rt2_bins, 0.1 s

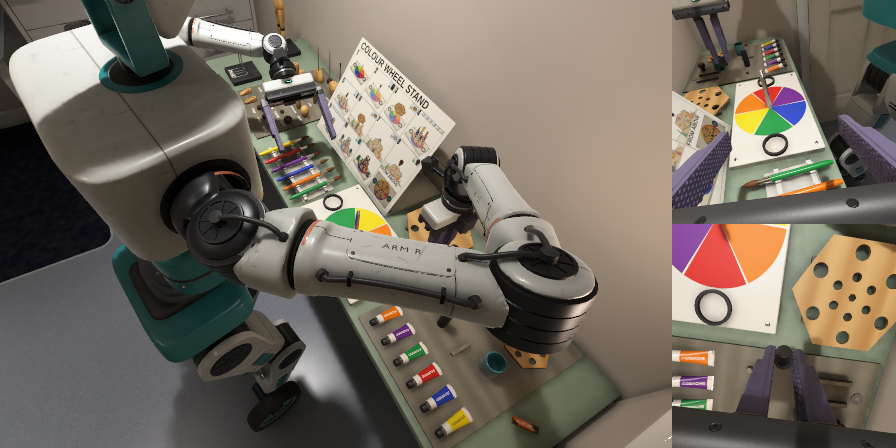R 438 -310 109, 1 -1 -100, 98 -21 1, 21. L 384 97 165, -25 -85 -47, -96 29 0, 128. Base. Camera -13 -482 787, 38 44 -82, 77 -63 2

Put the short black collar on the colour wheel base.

0 119 148 135 128 128 128 235 128 128 128 128 128 128 0 128 128 128
